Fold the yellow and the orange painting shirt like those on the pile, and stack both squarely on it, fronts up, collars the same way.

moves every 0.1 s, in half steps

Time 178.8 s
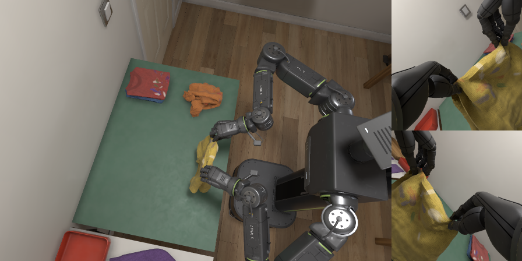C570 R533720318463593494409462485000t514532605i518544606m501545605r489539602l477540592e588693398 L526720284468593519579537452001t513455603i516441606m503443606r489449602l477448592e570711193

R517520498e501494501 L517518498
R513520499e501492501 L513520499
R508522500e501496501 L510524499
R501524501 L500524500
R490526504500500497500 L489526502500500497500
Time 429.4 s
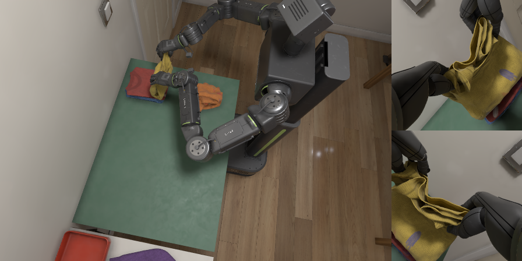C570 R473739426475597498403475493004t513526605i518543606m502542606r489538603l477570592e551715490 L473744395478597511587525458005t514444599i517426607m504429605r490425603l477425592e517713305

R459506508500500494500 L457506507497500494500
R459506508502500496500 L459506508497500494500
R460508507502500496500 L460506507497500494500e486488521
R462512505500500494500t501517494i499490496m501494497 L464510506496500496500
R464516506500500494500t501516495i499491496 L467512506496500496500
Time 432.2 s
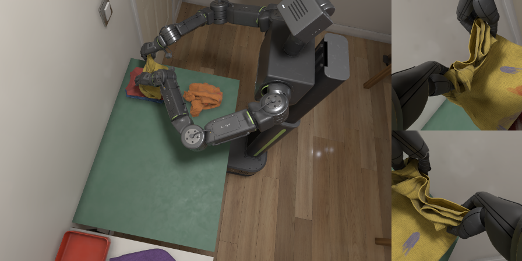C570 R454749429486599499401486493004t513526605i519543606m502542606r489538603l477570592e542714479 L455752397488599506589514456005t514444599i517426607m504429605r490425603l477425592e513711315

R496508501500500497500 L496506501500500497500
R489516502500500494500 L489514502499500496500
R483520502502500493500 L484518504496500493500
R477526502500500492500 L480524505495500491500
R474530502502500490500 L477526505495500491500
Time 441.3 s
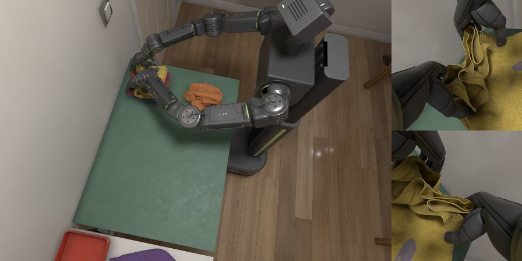C570 R443768430505600501400505493038t512514604i518565605m504565605r489565602l477567592e534715461 L442769401507600497590493456051t512494604i517430606m503430606r490430603l477428592e510712335

R497496497 L490494507t501492500i500502499m500502499r500506500l500506500
R499498499498500504500 L488496505501500501500t501488500i500505499m500504499
L487496507503500503500t501489499i500505499r500505500l500504500
L487496507t500494500i500504500m500504500r500504500l500504500
L488496508i500503500m500504500r500505500l500505500
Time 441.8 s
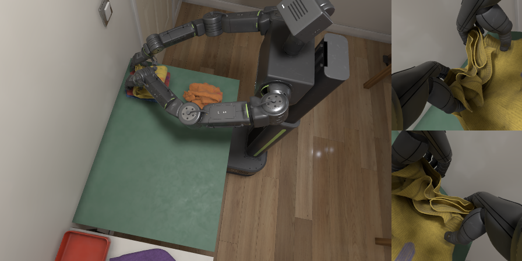C570 R443768430503600500400503493038t512514605i518565605m504565605r489565602l477567592e534715461 L439768403505600498590495456034t513482604i517436605m503435605r490437603l477436592e510712338

L490496507500500503500r500505500l500505500
L490496507t500501500m500503500r500504500l500504500
L490496507501500504500i500501500r500503500l500503500
hold
hold
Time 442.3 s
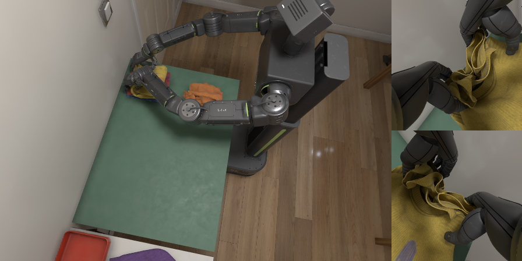C570 R443768430503600500400503493038t512514605i518565605m504565605r489565602l477567592e534715461 L437768404503600498590496456032t513483604i517438605m503439605r490443603l477441592e510711342

Lr500501500l500501500
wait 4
Lt500501500
R501496499
R500496500500500503500 L500496500503500503500
R496494501500500508500 L497494500504500507500
R491492502499500514500 L493490501507500513500
R487488504499500520500 L489488500509500519500
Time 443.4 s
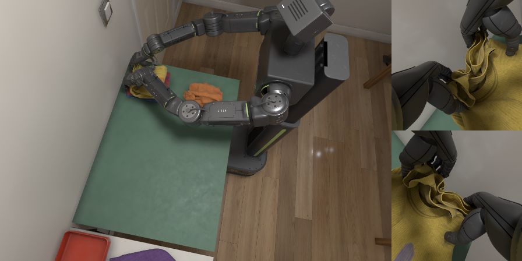C570 R441767430498600500400498493038t512514605i518565605m504565605r489565602l477567592e534715461 L435767404498600501590502456033t513484604i517438605m503439605r490444603l477442592e510712341

R483486505499500525500 L486484499510500523500
R481484506497500530500 L483484499513500526500
R480484505497500532500 L482482501514500528500
R481484506497500532500 L482484501514500528500
R481486506497500530500 L483484502513500526500
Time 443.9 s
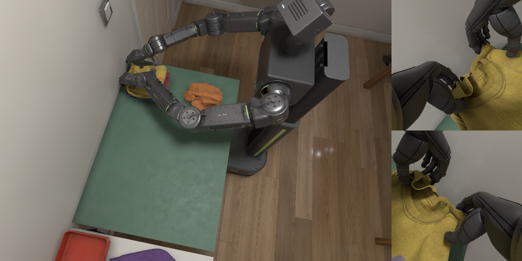C570 R436764431477597498403477493038t512514605i518565605m504565605r489565602l477567592e537718465 L430764405480597510588523457033t513484604i517438605m503439605r490444603l477442592e510714336

R483486505499500525500 L484486501510500523500
R487490504499500520500 L490490501509500519500t500503500i501496500m500495500r500490500l500490500
R493494501499500514500 L494494500507500513500t500507500i501493500m500491500r500489500l500487500
L497494500
R500496500 Lr500494499
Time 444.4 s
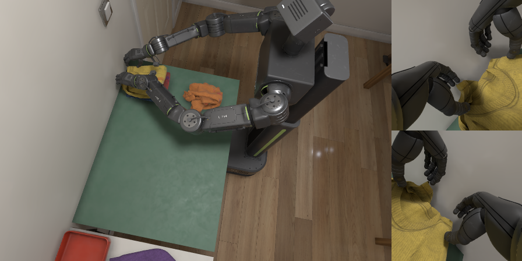C570 R433763432466594498406466493038t512514605i518565605m504565605r489565602l477567592e538720465 L428762405470594515585534459046t513490604i518432605m503431605r490433603l477430592e512717334

Re496492498 Ll500498500
R503498500
Lr500499500
hold
hold
R503494500 L504496499e496490501
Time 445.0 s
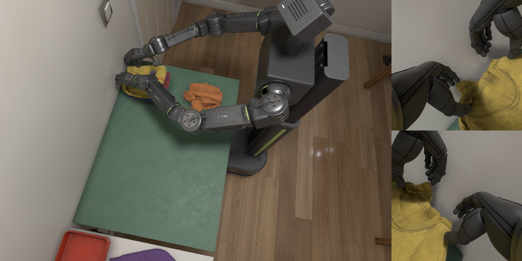C570 R433763432466594498406466493038t512514605i518565605m504565605r489565602l477567592e538720466 L427762405469594515585534459048t513491604i518431605m503430605r490430602l477428592e512717334

R503488500 L503490497e494488500
R504480502 L502480496
R506470503 L502470496
R505462506 L503462494
R507456505 L503456494
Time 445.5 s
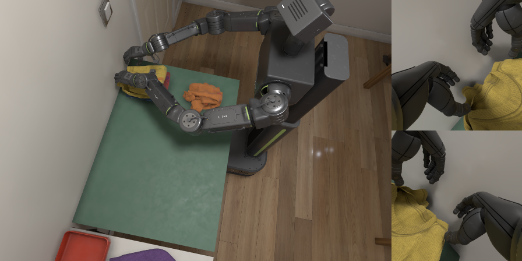C570 R433758432466594498406466493038t512514605i518565605m504565605r489565602l477567592e538718468 L427758404469594515585534459048t513491604i518431605m503430605r490430602l477428592e511714332

R507452507 L503452492
R507452507 L502452490
R515452511 L508454485
R525454515500500497500 L515454478499500499500
R541452524 L530452464497500497500
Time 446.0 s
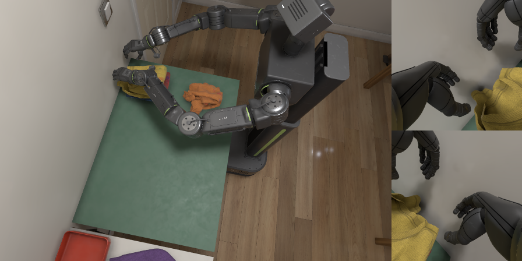C570 R435749434466594498406466494038t512514605i518565605m504565605r489565602l477567592e539715473 L428748402470594515585534459048t513491604i518431605m503430605r490430602l477428592e510710327

R557450529500500494500 L544450454497500494500
R573448536499500493500e537480570 L556450443497500494500
R582448539500500492500e542476573 L564450436496500493500
R583452540500500492500e544476568 L566454436496500493500
R579456539500500492500e543476561 L564458439498500491500
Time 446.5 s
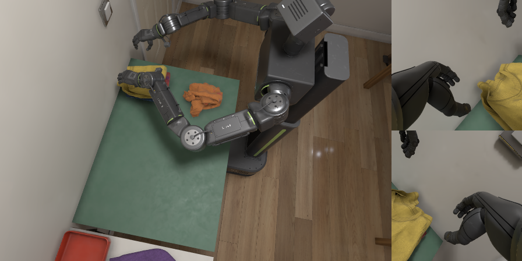C570 R449738442470595498405470494038t512514605i518565605m504565605r489565602l477567592e547712487 L439738390473595513586530458048t513491604i518431605m503430605r490430602l477428592e512706311

R567466531500500492500 L553468449498500491500
R551474523 L540476461
R532486514 L527486476
R515492508500500497500
R507498502
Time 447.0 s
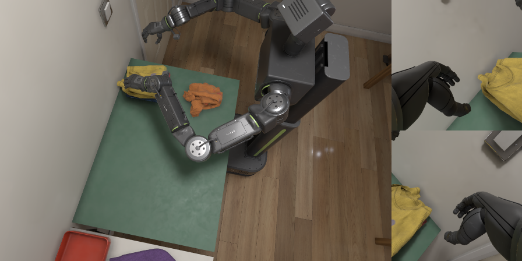C570 R459733446473596498404473494038t512514605i518565605m504565605r489565602l477567592e553709494 L447733383476596512587526458048t513491604i518431605m503430605r490430602l477428592e515704302

hold
hold
R506504495500498497500t500502500m500499500r500499500 L507504505499502499500t500498500i500501500m500501500r500501500
R508510488500498494500r500496500l500496500 L514510512497502497500t500494500i500505500m500505500r500505500l500506500e494498511
R514524477500498492500t501507499i500497500m500498500 L523524522496504493500l500509500e492500515
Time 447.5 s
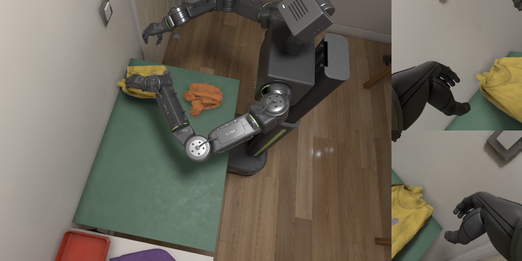C570 R460735445476597498403476493037t513515605i518565605m504564605r489563602l477565592e553709494 L448735384478597511587525457042t513488604i518434605m503433605r490433602l477432592e515704302

R518534467500496489500t500502500i500499501m500498500r500498500l500499500 L531534534495504488500t500495500i500505500m500505500r500505500l500503500
R523546457502496487500t500503500m500499500r500499500l500499500 L538544541493504487500t500496500i500504500m500505500r500505500l500503500
R525552450502494485500t500510498i500495499m500496499r500499500 L542552546492504486500t500496500i500504500m500505500l500502500
R525556450502496485500t500501500i500498500m500499500 L543556547492504486500i500501500m501500500
R523558451501496483500t501508499i500494499m500497500 L542558546492504486500t500490499i499504500m500502500
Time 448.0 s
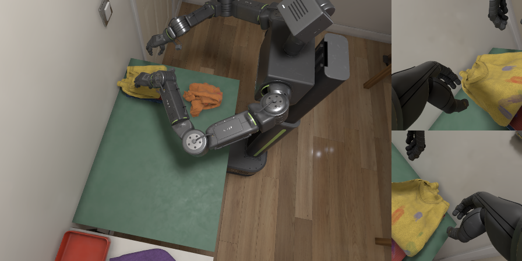C570 R464745436486599499402486490026t513522604i518561605m504561605r489561602l476563592e550712490 L456745392488599506587514454031t513482604i518439605m503438605r490439602l477437592e513707308

R519556461502496485500t500495501i500500501m500500501 L535556538493504487500t499500500i500499500m500500501
R514552468502496487500 L527552529495504488500t500493499i500504500m500504500
R509548478502498490500i500502500 L518548519495502491500t500504501i500499501m500501500
R505544485 L509546513496500493500
R502544490500500494500 L507544510497500494500m500499500
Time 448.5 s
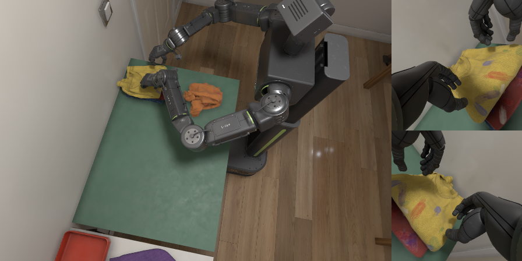C570 R467756431494600499401494488029t513519604i518560605m504561606r489561602l476563592e548717486 L460756398495600503587505452028t513481605i518440606m503440605r490439602l477437592e513711315

R502544490500500494500 L505544509499500496500
R502546493500500494500 L505544506497500497500
R503544494500500494500 L505544506497500497500e501512516
R502542496 L504542504497500497500
R502538496500500497500 L503538503497500497500
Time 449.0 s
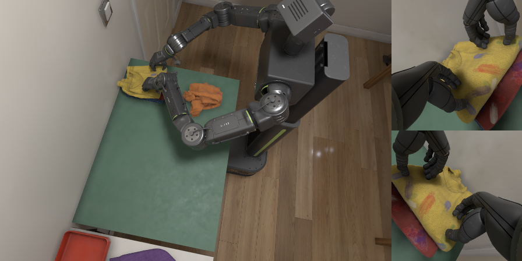C570 R467766429498600500401498488029t513519604i518561605m504561606r489561602l476563592e548720483 L461766399498600501588502452030t513482605i518439606m503440605r490439602l477437592e513715318

R502534496500500497500e495506488 L503534503
R502528496500500497500 L503530503500500497500
R503522497 L503522503
R503516497 L503516500499500499500
Rt500499500
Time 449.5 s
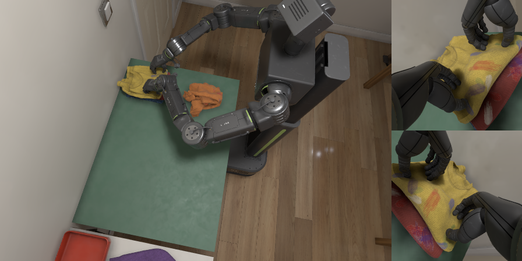C570 R467771429499600500401499488029t512519604i518561605m504561606r489561602l476563592e548721481 L461771400500600500588500452029t513482605i517439606m503440605r490439602l477437592e514717320

Rm500500499 Li500500499
hold
Rt501498501
Rt501497501 Lt500501500
Ri500500501
R503506500m500499501 L503506500
R507506499 L506506500t499501500
R511506498 L511506498i501500501m500499501
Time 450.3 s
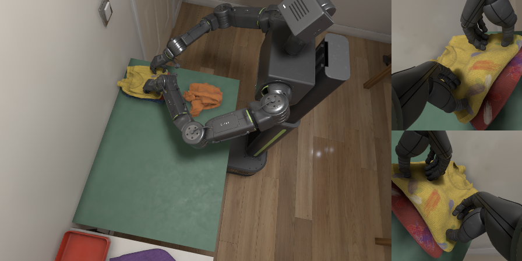C570 R467771429499600500401499488029t512519604i518561606m504561606r489561602l476563592e548722481 L461771400500600500588500452029t512481604i517439605m503440605r490439602l477437592e514717320

R517506498t502496500 L516504496
R521506497m499500500 L521504497
R524506494 L524504497
R523506495i500497499 L523506495i500502500m500501500
R521506497t501495501 L520506495t501503500m500502499
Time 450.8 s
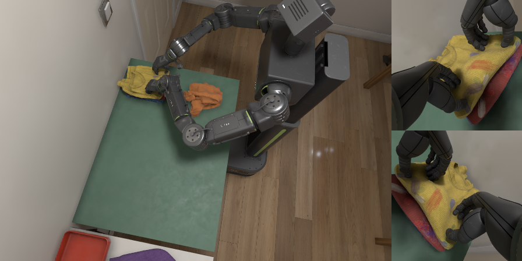C570 R470771428499600500401499488030t513519604i517562606m503561606r489561602l476563592e549722482 L465771399499600500588501452031t512481604i518437606m503437606r490439602l477437592e514717318

Rt501495501m500499499 L516506496i500503499
Rt501495501i501497499 Li500504499m500503499
Ri501496499
Rt501496501m501499500 Lt501498500m500501500r500505500l500504500
Rt501502500i500498500r500496500l500495500 Lt501492499i500506499m500502500l500505500
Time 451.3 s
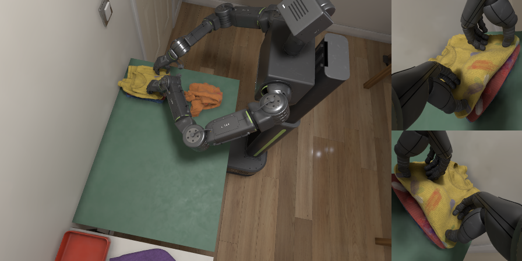C570 R471771428499600500401499488030t513517605i518561605m503560605r489561602l476563592e550723483 L466771399499600500588501452031t512482604i518438605m503438605r490441602l477439592e515718317

Rt501508499i500497500r500495500 Lt501487498i499508499m500503500
Rt501510498i500495500m500498500 Lt501488498
R504504499t500507499i500495500r500497500l501498500 Lt501493498i500506499m500503499r500503500l500502500
Rr500498500l501498500 Lt500497499i500505499m500503499r500504500l500503500
Rt500501500m500498500r500497500l500498500 Lt500501501i500504500m500503500l500503500
Rl500498500 Lt500503501i500502500m500501500
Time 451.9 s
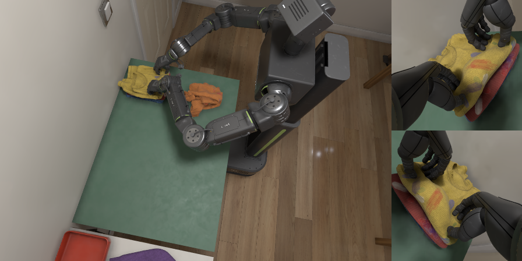C570 R471771428499600500401499488022t513524604i518560606m503559605r489555602l477556592e550723483 L466771399499600500587501452018t513473603i517443605m503442605r490446602l477445592e515718317

Rt500499500i500497499l500498500 Lt500503501m500501501r500502500l500502500
Lr500502500
Rr500499500
Rt500499500i500498500 Lt499502501
Rt500504500i500495500m500498500 Lt500497500i500504500m500502500
R501504499t501512497i500491499m500496499 L501504499t501489497i500508498m500504499r500502500l500501500
R499504499t502519494i500487497m500494498 L500504500t502481493i500513496m500507498
R496504498t502519493i500487496m500493498r500498500l500499500 L499504501r500503500l500502500
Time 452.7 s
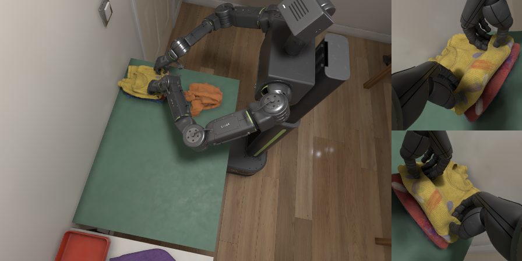C570 R471771428499600500401499488005t514535601i518553604m503554604r489553602l477555592e550723483 L466771399500600500587500452005t514465601i517449604m503446604r489448603l477447592e515718318

R496504498501500499500r500497500l500498500 L497504503m500505498
R496502498t501507497i499493498m500496499r500497500l500497500 L497504503i500509498r500503499l500502500
R496502498m500496500 L496502504m500503500
R494502500t501507497i499493498l500498500 L496502504t500490496
R494502500t501508497i500492498m500496499r500498500l500498500 L496504504t500489496i499509497m500503500r500502500l500502500
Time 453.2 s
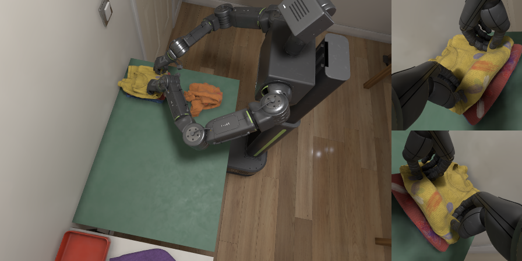C570 R470771427500600500401500488001t514537600i517550604m503551604r489550602l477551592e549722482 L465771400500600500587500452002t514465601i518451604m503450604r489450602l477449592e514718319

R494502500t501509497i500492498m500496499l500498500 L494504503t501488495i499509497m500503499r500503500
R493502498t501510496i500492498r500498500 L494504503t501487495i499510497l500502500
R492502500i500492498m500496499l500498500 L493504504m501503500
Rt501511495i500491497r500499500 Lr500502500l500502500
Rm501496499r500499500 Lt501486494i500510496m500503499r500502500
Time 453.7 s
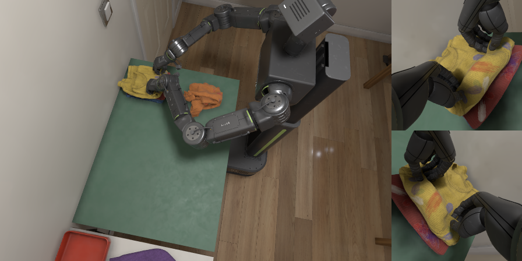C570 R469771427500600500401500488000t514537601i518549604m503550604r489547602l477549592e548722481 L464771400500600500587500451001t514465602i517451605m504452604r489453602l477452592e514718320

Rt501512495i499491497m501495499l500499500 Lt501485494m500503499r500502500l500502500
Rr500499500 Li500510496r500502500
Rt501513495l500499500
Ri500490497m500495498r500499500l500499500 Li500511496m500503499
Rl500499500
Rt501514494r500499500 Lt501484493
Ri499489496m500494498r500499500l500499500 Lm500503499r500502500l500501500
hold
Rr500499500 L500504500
R500500500l500499500 L500500500501500501500
R503496500500500503500t501515493r500499500 L501496499
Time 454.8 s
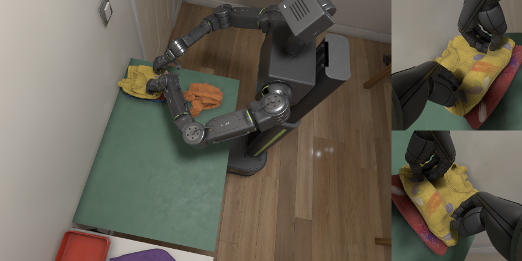C570 R469771427500600500401500488000t514536602i518549605m503548605r489545602l476546592e548722481 L463771400500600500587500451001t515465602i518452605m503453604r489455603l477454592e514717320

R506490500500500506500 L506492497504500504500m500504498
R508486500500500508500 L509486498504500507500i499512496
R511482500498500510500 L510484496505500509500
R513484499498500510500r500499500 L513484496505500509500
R516488499498500510500 L516488496504500507500t501484493r500501499l500501500
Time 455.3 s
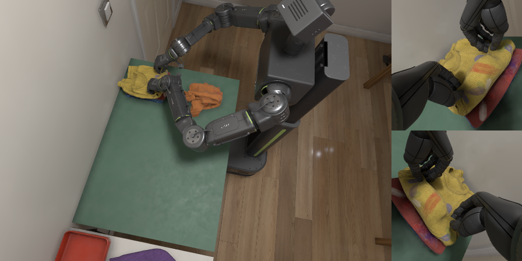C570 R470768427494600499401494488000t514537602i518549605m503548605r489544602l476545592e550723483 L465768400495600503587506451000t514464602i517451606m503453604r489456603l477454592e515718317

R517494498498500510500i499488495 L517492495504500507500
R520496498500500508500 L520496495504500507500i499513495r500501500
R523496495500500508500 L522496494505500509500
R524498494500500508500t502515493 L526498495505500509500m501505499
R526498495498500510500 L524498494504500507500e508504485
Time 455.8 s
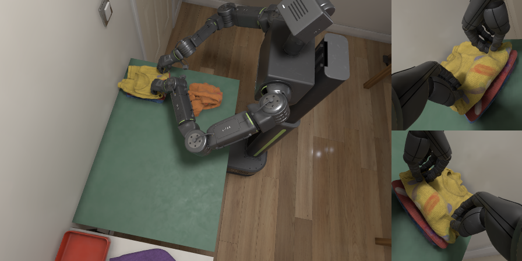C570 R474767427487599499402487488000t513537602i517549605m503548605r489544602l476545592e554724486 L469767399489599507587513452000t514464602i516451606m503453605r489457603l477455592e517720313

R524498497 L523498495504500507500e506502486
R521498497498500507500 L521498497503500506500t501484493i501514495r500501500l500501500
R516498496 L519500497503500506500
R511500498 L514500498
R509500498 Lt500483492i498515494m500505497r500501499
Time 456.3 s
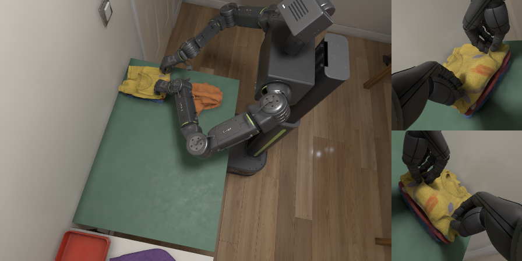C570 R477767426483599498402483488000t513537602i517549605m503548605r489544602l476545592e557726487 L472767398485598508586517452000t515464603i519451606m504453605r489457603l477456592e519720310

hold
Ll500501500
hold
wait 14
R506498500500500503500 L504500499
R508498500 L509500498501500501500
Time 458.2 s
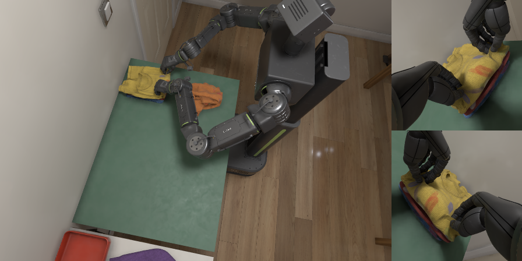C570 R477767426483598498402482488000t513537602i517549605m503548605r489543602l476545592e557726488 L472767398485598508586517452000t514463603i517451606m504453605r489458602l477457592e519720310

R513500499500500506500 L514500498504500504500
R520500498498500507500 L520498498504500507500
R524500497498500510500 L526498495504500507500
R528500498498500510500e519506512 L529500496505500509500
R530500497500500511500e522506512 L531500496504500510500
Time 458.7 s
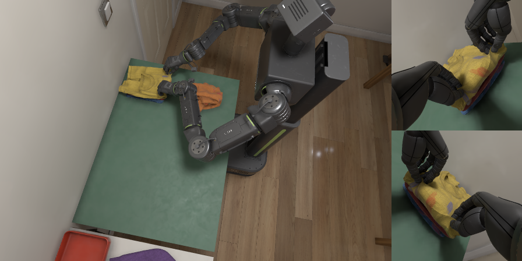C570 R481767426477597497403477488000t513537602i517550605m503548605r489543602l476545592e561728489 L476767398480597512585523453000t514463603i517451606m504453605r489458602l477457592e521722308

R533500497500500511500 L534500496505500512500m500505498
R533500497498500513500 L534500496505500512500
R533498497498500513500 L533500497507500510500
R530498497498500510500 L530500497505500509500
R524498497500500508500m500494497 L527500497504500507500
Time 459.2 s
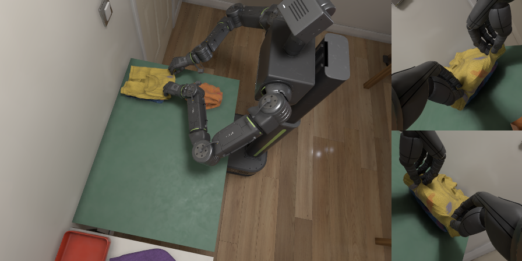C570 R488767425469595496406468489000t513537602i517550605m503548605r489543602l476545592e567730492 L483767397473595515583531454000t514463603i517451606m503454605r489458602l477457592e525726305

R520500498498500507500 L520500498503500506500
R514500498500500506500 L514500498504500504500
hold
L504498499501500501500
hold
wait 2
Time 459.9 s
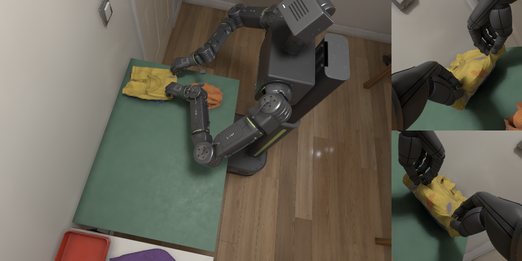C570 R489767425466594496407466489000t513537602i517550605m503548605r489543602l476545592e569731492 L485767397470594517582534454000t514463603i517451606m503454605r489458602l477457592e527728304

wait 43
R506500500 L506500500
R508500500500500503500 L510500499501500501500
R513500499498500504500 L516500499501500504500
R516498499500500506500 L518498499
R516498499 L520498501501500504500
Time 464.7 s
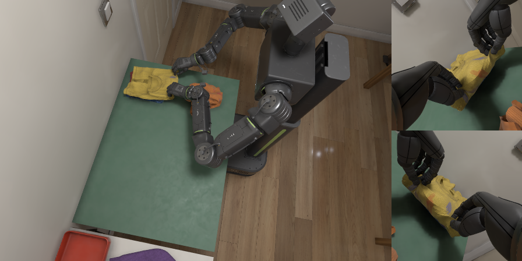C570 R491767425464593496408464489000t513537602i517550605m503548605r489543602l476545592e571731493 L487767397469593517582536455000t514463603i517451606m503454605r489458602l477457592e527728303

R513498499500500503500 L517498501503500503500
R508500500500500503500
L507500499501500501500
hold
hold
